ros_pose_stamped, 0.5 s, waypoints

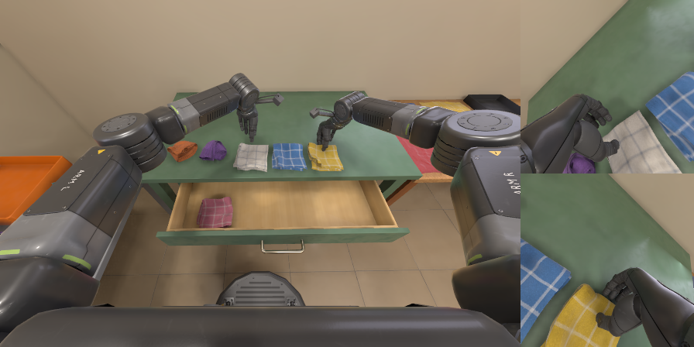R 630 -261 880, -25 0 -97, 97 1 -25, 33, tips 15 23 124, 21 70 125, 4 71 125, -12 72 122, -27 74 109. L 625 29 938, -21 1 -98, -98 4 21, 35, tips 15 -22 125, 21 -71 126, 4 -72 125, -12 -72 121, -28 -74 109. Base. Head 0 52. Camera 76 -1 1417, 60 0 -80, 0 -100 0
right_pose: {position: {x: 0.6302, y: -0.2615, z: 0.8795}, orientation: {x: -0.697, y: -0.706, z: 0.089, w: 0.092}}
right_gripper: {position: 0.0325}
right_thumb: {thumb_x: 0.0146, thumb_y: 0.0230, thumb_z: 0.1238}
right_index: {index_x: 0.0207, index_y: 0.0701, index_z: 0.1248}
right_middle: {middle_x: 0.0041, middle_y: 0.0710, middle_z: 0.1251}
right_ring: {ring_x: -0.0122, ring_y: 0.0717, ring_z: 0.1217}
right_little: {little_x: -0.0272, little_y: 0.0739, little_z: 0.1090}
left_pose: {position: {x: 0.6248, y: 0.0292, z: 0.9383}, orientation: {x: 0.687, y: -0.719, z: -0.078, w: 0.072}}
left_gripper: {position: 0.0346}
left_thumb: {thumb_x: 0.0148, thumb_y: -0.0220, thumb_z: 0.1248}
left_index: {index_x: 0.0211, index_y: -0.0715, index_z: 0.1255}
left_middle: {middle_x: 0.0041, middle_y: -0.0716, middle_z: 0.1254}
left_ring: {ring_x: -0.0125, ring_y: -0.0717, ring_z: 0.1214}
left_little: {little_x: -0.0275, little_y: -0.0736, little_z: 0.1093}
base: {forward: 0.0000, left: 0.0000, turn_left: 0.000}
head: {pan: -0.001, tilt: 0.907}

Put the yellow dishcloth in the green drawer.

right_pose: {position: {x: 0.6287, y: -0.2613, z: 0.8763}, orientation: {x: -0.696, y: -0.706, z: 0.091, w: 0.093}}
right_gripper: {position: 0.0211}
right_thumb: {thumb_x: 0.0147, thumb_y: 0.0280, thumb_z: 0.1239}
right_index: {index_x: 0.0206, index_y: 0.0632, index_z: 0.1251}
right_middle: {middle_x: 0.0041, middle_y: 0.0624, middle_z: 0.1251}
right_ring: {ring_x: -0.0122, ring_y: 0.0630, ring_z: 0.1217}
right_little: {little_x: -0.0272, little_y: 0.0651, little_z: 0.1091}
left_pose: {position: {x: 0.6250, y: 0.0290, z: 0.9381}, orientation: {x: 0.687, y: -0.719, z: -0.078, w: 0.072}}
left_gripper: {position: 0.0343}
left_thumb: {thumb_x: 0.0150, thumb_y: -0.0218, thumb_z: 0.1248}
left_middle: {middle_x: 0.0041, middle_y: -0.0717, middle_z: 0.1254}
left_ring: {ring_x: -0.0124, ring_y: -0.0718, ring_z: 0.1213}
left_little: {little_x: -0.0274, little_y: -0.0736, little_z: 0.1092}
base: {forward: 0.0001, left: -0.0002, turn_left: 0.000}
